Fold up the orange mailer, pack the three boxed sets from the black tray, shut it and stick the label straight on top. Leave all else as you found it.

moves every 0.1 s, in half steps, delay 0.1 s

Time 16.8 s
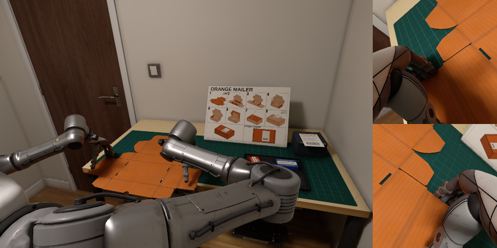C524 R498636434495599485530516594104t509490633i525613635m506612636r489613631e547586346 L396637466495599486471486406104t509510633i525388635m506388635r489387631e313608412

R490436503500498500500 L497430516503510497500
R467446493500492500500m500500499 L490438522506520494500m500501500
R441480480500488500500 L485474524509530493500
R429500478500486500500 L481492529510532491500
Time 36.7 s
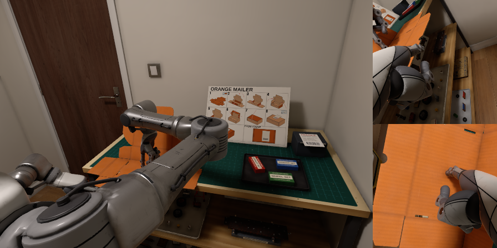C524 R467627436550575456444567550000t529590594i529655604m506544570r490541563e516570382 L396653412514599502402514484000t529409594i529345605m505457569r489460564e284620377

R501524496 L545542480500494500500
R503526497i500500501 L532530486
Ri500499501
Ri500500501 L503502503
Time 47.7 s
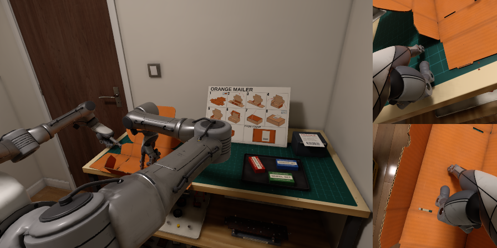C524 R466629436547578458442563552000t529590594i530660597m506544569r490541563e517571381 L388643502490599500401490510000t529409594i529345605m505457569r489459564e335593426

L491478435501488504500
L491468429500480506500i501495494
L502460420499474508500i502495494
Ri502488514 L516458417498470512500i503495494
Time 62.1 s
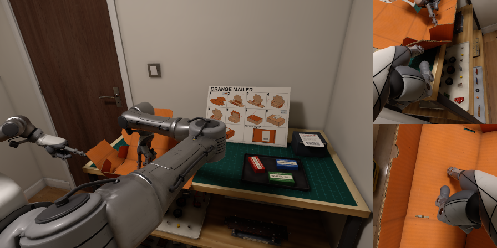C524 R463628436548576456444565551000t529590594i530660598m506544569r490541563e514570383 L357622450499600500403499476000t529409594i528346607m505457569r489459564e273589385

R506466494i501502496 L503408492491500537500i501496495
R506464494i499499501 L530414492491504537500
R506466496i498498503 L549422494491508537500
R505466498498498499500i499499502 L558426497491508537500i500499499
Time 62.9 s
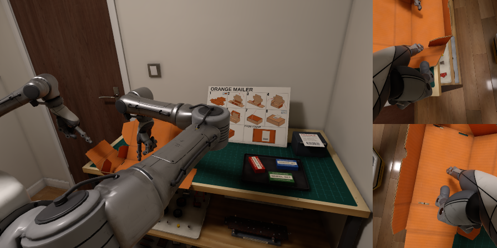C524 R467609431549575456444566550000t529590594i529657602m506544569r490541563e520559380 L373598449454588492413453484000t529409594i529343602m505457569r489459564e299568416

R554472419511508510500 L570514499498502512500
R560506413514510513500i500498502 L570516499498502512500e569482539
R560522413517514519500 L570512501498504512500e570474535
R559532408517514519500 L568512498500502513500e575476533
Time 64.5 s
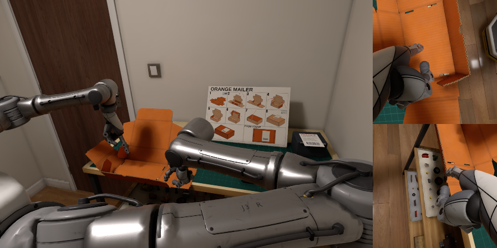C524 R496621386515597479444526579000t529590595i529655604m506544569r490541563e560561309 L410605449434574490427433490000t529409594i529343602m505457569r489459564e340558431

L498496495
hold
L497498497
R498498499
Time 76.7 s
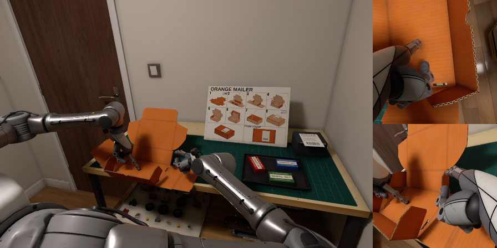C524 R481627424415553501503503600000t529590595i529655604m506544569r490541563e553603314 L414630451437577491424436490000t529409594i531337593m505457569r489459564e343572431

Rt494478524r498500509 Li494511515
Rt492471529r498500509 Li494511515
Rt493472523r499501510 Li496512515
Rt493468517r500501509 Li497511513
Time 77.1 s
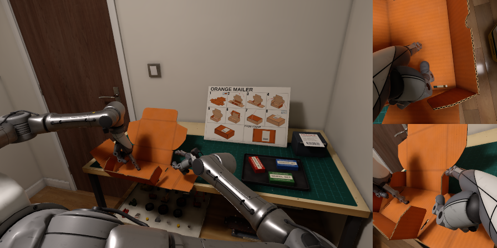C524 R481627424415553501503503600015t523569619i529655604m506543569r488540572e553603314 L415629451437577492423437491000t529409594i528341599m505457569r489459564e343572431

Rt492458514r500500508 Li499507509
Rt492457510r500499506 Li501503504
Rt492455503r501499505 Li503497496
Rt493455494r501499505 Li504496493
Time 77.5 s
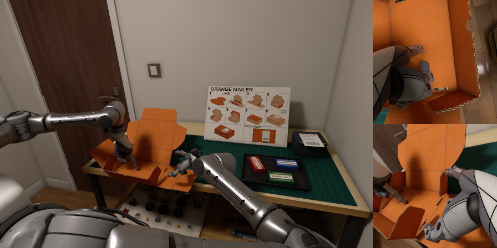C524 R481627424415553501503503600061t514522636i529655604m506543569r488540582e553603314 L415629451438578492423437490000t529409594i528342601m505457569r489459564e342572431

Rt494456488r501499505 Li504496493
Rt496469490r500498505 Li503496493
Rr500499505 Li502496493
Rt499493496r500499505 Li501496494
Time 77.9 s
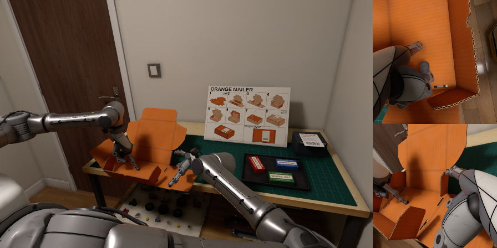C524 R481627424415553501503503600104t507474626i529655604m506543569r489538589e552603314 L414630451437577491423436490000t529409594i531339596m505457569r489459564e342572431

R499500504499502502500t500495497r500499505 Li500497496
R498506523496512511500r500499505 L499510497i498500499
R495512545494520523500r500499505 L499508497i496507511
R493516557493526527500r500500505 L497510497i496510516
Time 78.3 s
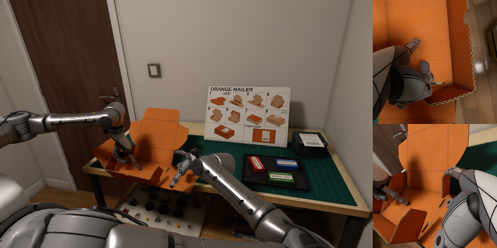C524 R481627427412548505508506599104t506468623i529655604m506543569r489537595e550607316 L414630451436577491424436490000t529409594i531336591m505457569r489459564e343572431

R492516561493526527500r500500505 Li496510515
R485520562494520523500r500501505 L490514499i497511515
R475524561493510519500r500501505 Li498511515
R465520547497496509500r500501505 L488516498i499511515
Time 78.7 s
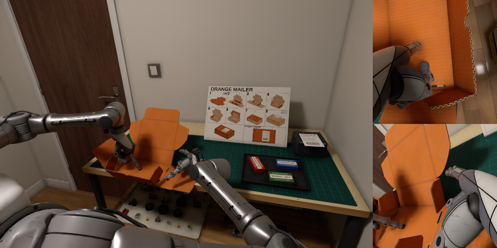C524 R478631441406531516521514597104t506468622i529655604m506543569r489537602e543616324 L415630451438578492423437490000t529409594i529338596m505457569r489459564e343573431

R459512528499486502500r500501505 L488518498i500512515
R465506498501488498500r500501505 Li501511514
R478504473503494497500 Li501512515
R484502461506498496500r500500502
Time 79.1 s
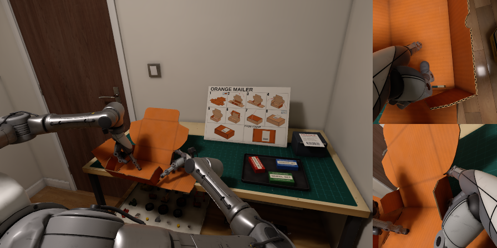C524 R471633444405529509513515598104t506468622i529655604m506543569r489538608e541617328 L416630451439579492422439490000t529409594i530339597m505457569r489459564e342573431

R484502461507498498500i500499501 Li500512515
R482506462508500496500i499499502 Li500511514
R480508467510504497500i499496505 Li499510513
R474506483509514499500i499495506
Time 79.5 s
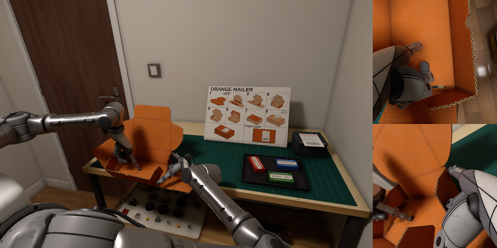C524 R469634436406532510514509599104t506468622i529656603m506543569r489538609e542620320 L416630451439579491422439490000t529409594i530340598m505457569r489459564e342573431

R469502498504522501500i499494508 Li498509512
R473498503496520505500e452562485
R482496502492512506500i500496505r501501501e471532498 Li498507510
R489498502494504504500i501496504e488510504 Li498505507
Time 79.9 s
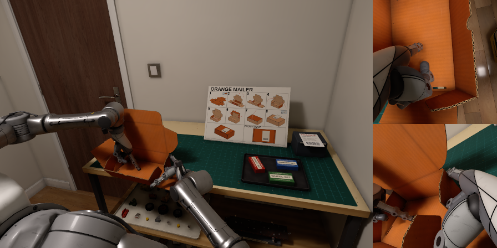C524 R465634435408530523527508596104t506468622i529654606m506543569r489538609e533632316 L415630451439579492422439490000t529409594i530341600m505457569r489459564e342573431

Ri501501498e496502505 Li498504505
Ri501504494r499500500 Li497504505
Rt500501501i500504493 Li497503504
Rt500502501r499499499 L492516499i497506508
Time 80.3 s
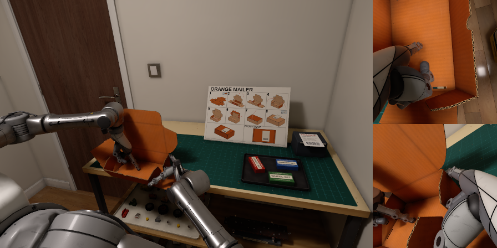C524 R464634435408530524528510596104t506468622i530657602m506543569r489539610e533632316 L415630451439579492422439490000t529409594i530340598m505457569r489459564e341573431

Ri499500500 Li497509511
Rt500502501i499497505 Li496511513
Ri499496507 Li496512514
Li496512514
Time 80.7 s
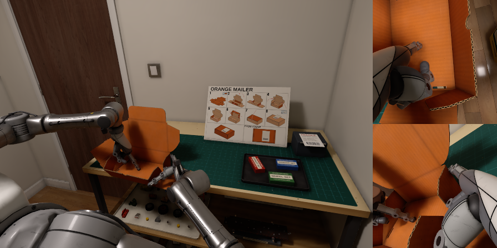C524 R464634436407529524527510596104t506468623i529658600m506543569r488538609e533632317 L415630451439579492421439491000t529409594i529340599m505457569r489459564e342573431

Ri499495507 Li496512514
Ri499491510 Li497512514
Ri500491510 Li497512514
R494502500i500495506
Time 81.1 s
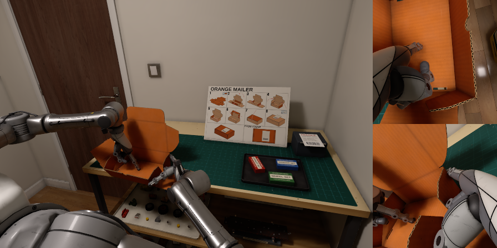C524 R465634436408529525528509595104t506469623i529655605m506543569r488538609e533632316 L415630451440579492421439491000t529409594i529341600m505457569r489459564e342573431

Li498510512
Li498507508
Rt501508504i500502497 Li499504505
Rt502518509i498487513 Li499500500
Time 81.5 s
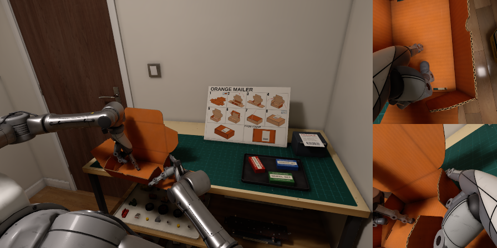C524 R465634436408529525529509595104t506470623i529655605m506543569r488538609e532633316 L416630451439579492421439491000t529409594i529342601m505457569r489459564e342573431

Rt502518508 Li500496495
Rt502513506 Li500495493
Rt503506502i500491508 Li500496493
Rt503502501 Li500496494
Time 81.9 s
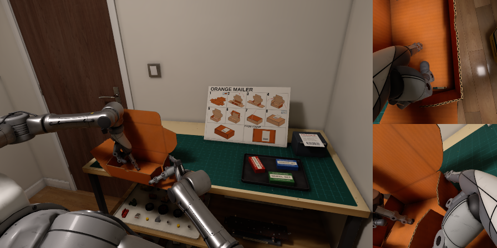C524 R466634436408529525529509595098t508483630i528650610m506543569r488538609e533632316 L414630451439579492422438490000t529409594i530339597m505457569r489459564e341573431

Rt503500500 Li498501501
Rt503500501i500493507 Li497508511
Rt503501501 Li496512515
hold
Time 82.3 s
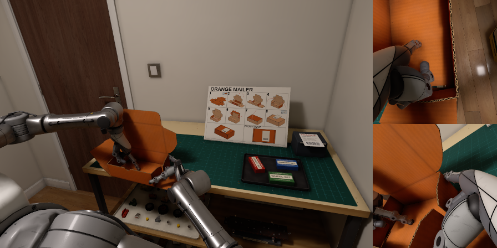C524 R466634436408529526530509595099t508481630i529649611m506543569r488538609e532633316 L414630451439579492422438490000t529409594i530339597m505457569r489459564e341573431

Li496512514
Li497512514
Li497513514
Rt500504502i498487511
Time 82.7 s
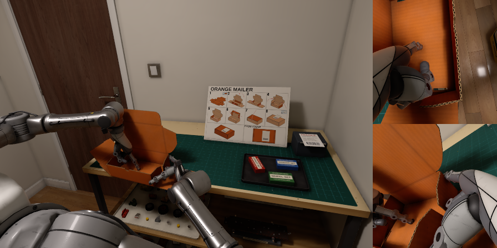C524 R465634436408529525529509595100t508481629i529650611m506543569r488538609e532633316 L415630451440579492421439490000t529409594i529342601m505457569r489459564e341573431

Rt501505502 Li498513514
Li499513513
Rt501505502 Li499513513
Rt501506503 Li499510511
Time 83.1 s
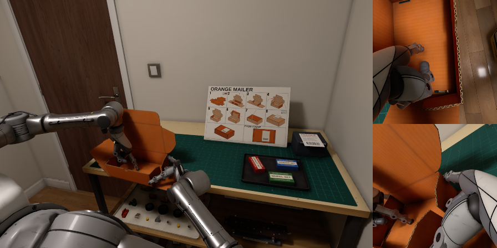C524 R465634436408529525529509595098t508481629i529646614m506543569r488538609e532632316 L415630451440580492421440490000t529409594i529345605m505457569r489459564e341573431

Li499510510
Rt501505502 Li499507507
Li500501501
Li499500500
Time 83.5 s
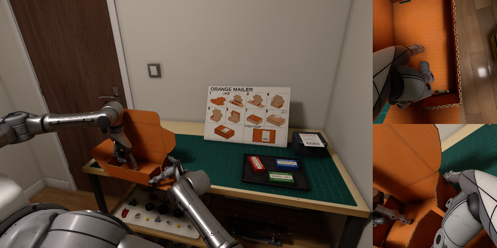C524 R465634436408529525529509595096t508482630i529646614m506543569r488538609e533632316 L415630451440580492421440490000t529409594i529345604m505457569r489459564e341573431

Li499501500
Li498500499
hold
R492502499497496501500 Li497505505
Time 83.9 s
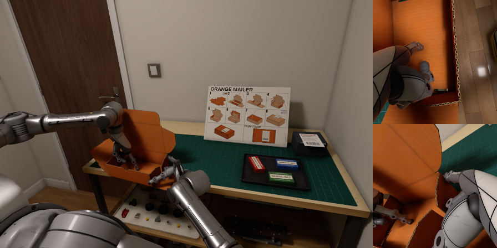C524 R465634436408529525529509595097t508482630i529646614m506543569r488538609e532632316 L414630451440579492421439490000t529409594i530342601m505457569r489459564e341573431

Li497507509
hold
R492506499 Li497504507
R492512499496498501500 Li497506508
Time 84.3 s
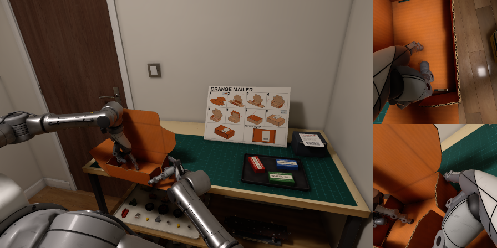C524 R465634436408529525528510595096t508483630i529646614m506543569r488538609e533632316 L415630451440579492421439490000t529409594i529343603m505457569r489459564e341573431

R492516499493498502500 Li497508509
R491520501490496503500
R491522501r501501501 Li498503503
L492520499i500501501
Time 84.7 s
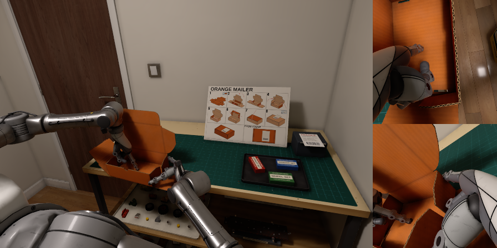C524 R465635436407529524528512595096t508483630i531646615m506543569r488537609e533632317 L415630451440579492421439490000t529409594i528344604m505457569r489459564e342573431

Rr501503503 Li501500500
Li502502501
Rr500504503 Li502502502
Rr500504503 L497504501499502516500
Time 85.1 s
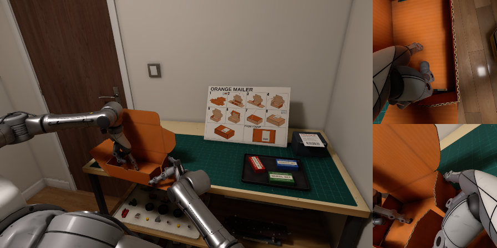C524 R465635436408530524528511595097t508482630i528646614m506543569r489538610e533632317 L414630451439579492421439490000t529409594i529342601m505457569r489459564e341573431

L500476506499508516500i501507508
L503446510499512516500i501511512
L503422510500512511500i500507508
L496410505500510506500i499499499
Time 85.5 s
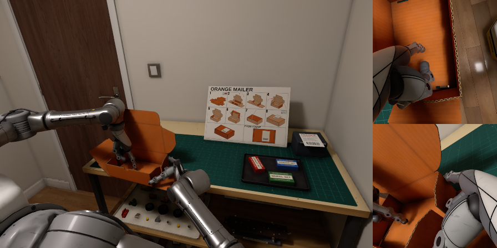C524 R465635436408531524529510595097t508482630i528646615m506543569r490537609e533632317 L415622452435575495425434495000t529409594i530350610m505457569r489459564e345567432

L487402502i499495495
L471402503499504497500i499495495
L450412510498506487500i500497497
L433438521498510476500
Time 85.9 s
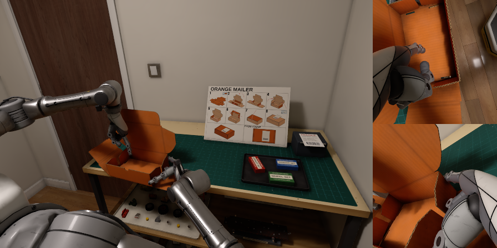C524 R465635436408530524528510595097t508482630i527646615m506543569r490537609e533632317 L411602453435576499424435499000t529409594i529346606m505457569r489459564e339557431

L423470532498512470500e400494478
L422490536497514467500
L423496539495514465500
L427502538495514465500
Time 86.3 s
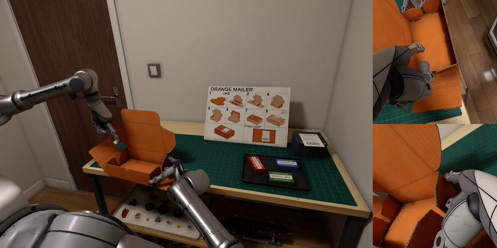C524 R465635436408531524528510595097t508482630i527646615m506543569r490538609e533632317 L396596460454589503411454508000t529409594i529345605m505457569r489459564e318557425

L430508537495514465500
L432514536495514465500
R492524497491498507500 L435522535494512464500
L440532532492510463500
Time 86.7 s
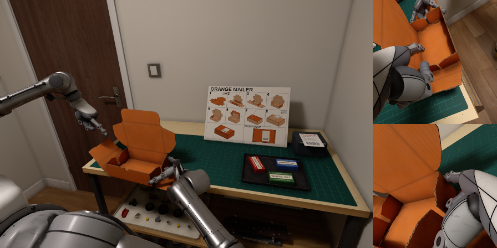C524 R465635436408531524529510595097t508482630i527646615m506543569r490538610e533632317 L383598467480598503404480519000t529409594i529345605m505457569r489459564e303563418

L443542529492510463500
L448548528491510465500
L450550527489510464500
L453552526489510464500
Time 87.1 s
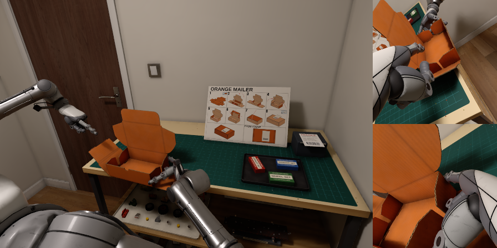C524 R465635436408531524529510595097t508482630i527646615m506543569r490538610e533632317 L372607473507600497404508526000t529409594i529345605m505457569r489459564e297573414

L455554527491510465500
L466542520493508472500
L484522509
Le505496504
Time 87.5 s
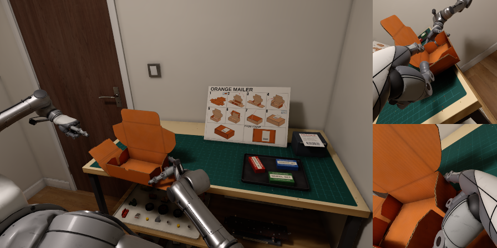C524 R465635436408531524529510595097t508482630i527646615m506543569r490537609e533632317 L364617478530595490410531531000t529409594i529345605m505457569r489459564e299581414

L503500499499500502500
hold
hold
hold
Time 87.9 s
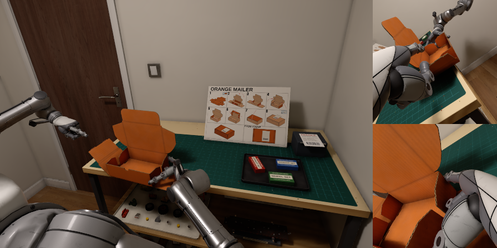C524 R465635436408531524529510595097t508482630i527646615m506543569r490538610e533632317 L364617478529595490410531531000t529409594i529345605m505457569r489459564e299580414

hold
L502500505
hold
hold
hold
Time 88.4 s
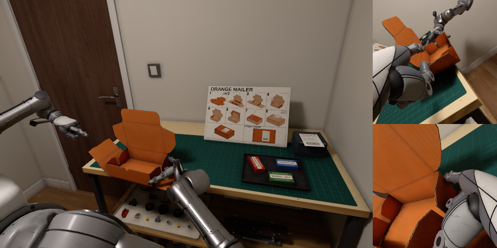C524 R465635436408531524529510595097t508482630i527646615m506543569r490538610e533632317 L365617478529595490410531531000t529409594i529345605m505457569r489459564e299580414

Lt493529528i498531524m500500530r500502528
Lt485568539i496566531m501462565r499469564
Lt486567534i496556525m501459560r498451563
Lt490550516i498528508m501456535r499454537
Lt495531503i499504500m501472507r501474508
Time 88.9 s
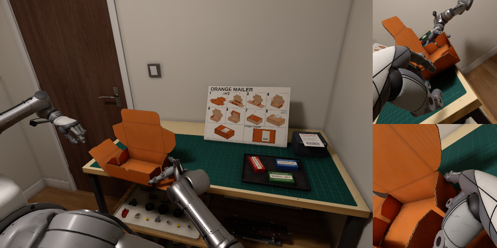C524 R465635436408531524529510595097t508482630i527646615m506543569r490538610e533632317 L365617478529595490410531531039t515470632i525404635m506425632r488427628e299580414

Lt496521500i499496500m500480502r501480501
Lt497519499i499494500m500483501r501482501
Lt498514499i500491500m500486500r500483500
Lt498510501i500489500m500488500r500487500
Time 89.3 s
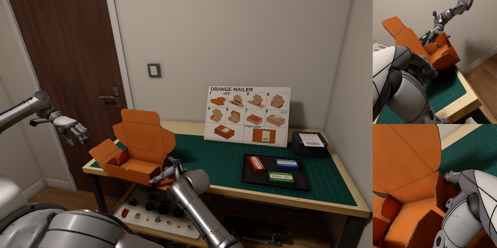C524 R465635436408531524529510595097t508482630i527646615m506543569r490538610e533632317 L365617478529595490410531531082t511497633i525399635m506400635r489400631e299580414

Lt499508501i500491500m500489500r500489500
Lt499506500
Lt499505499
L510506497t500498500i500505501m500504500r500504500
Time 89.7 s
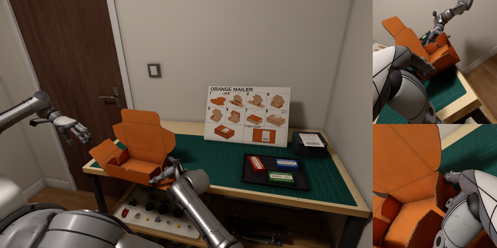C524 R465635436408531524529510595097t508482630i527646615m506543569r490538610e533632317 L365617478529595490410531531104t509508634i525388635m506388635r489388632e299580414

L532520488t501494500i500508500m500509500r500508500
L553534480t502490500i500510500m500512500r500510500
L559540476t502490500i500510499m500511500r500510500
L550532479t501495500i500502500m500501500r500506500
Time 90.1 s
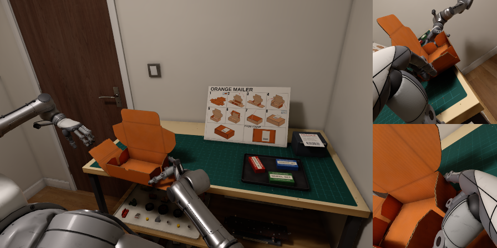C524 R465635436408531524529510595097t508482630i527646615m506543569r490538610e533632317 L372622475529595490410531531087t510500634i525398635m506397635r489396631e300584414

L527516488t501485501i500509501m500505500r500507500
Lt500498500i500502500m500502500r500501500
Lt500498500i500504500m500505500r500503500
Lt500494499i500502500m500503500
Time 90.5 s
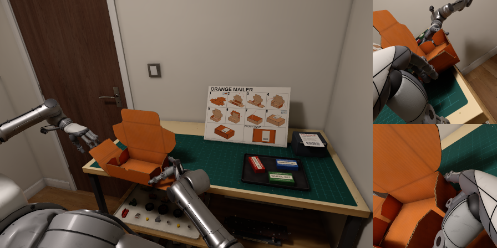C524 R465635436408531524529510595097t508482630i527646615m506543569r490538610e533632317 L377625473529595490410531531071t512491634i525405636m506402635r489403631e301586414

L507502498t500501500i500499500m500501500r500501500
L524504491499500496500t500497500i500502500m500502500r500501500
L537504485496500492500t499504500i500499500m500501500e508510503
L540498482497500490500e506508502
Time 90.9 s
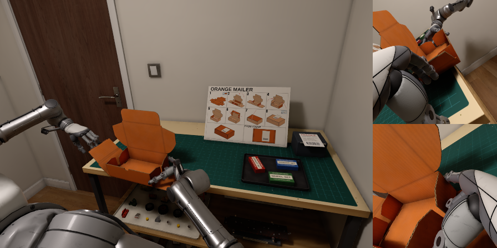C524 R465635436408531524529510595097t508482630i527646615m506543569r490538610e533632317 L381625472531594489411533531069t512490634i525406636m506405635r489404631e301587414

L539490484497500490500
L535482485496500488500
L534478487496500488500t500501500
L535478485497502490500
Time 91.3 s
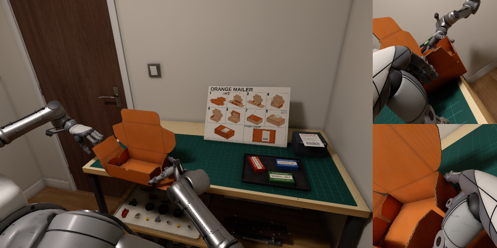C524 R465635436408531524529510595097t508482630i527646615m506543569r490538610e533632317 L389623469538592487413540530071t512492634i525405636m506406635r489405631e302589414

L535480485497500490500
L538484483496500488500
L545492480496500488500m500496500
L547494480497500490500m500495500e513512505
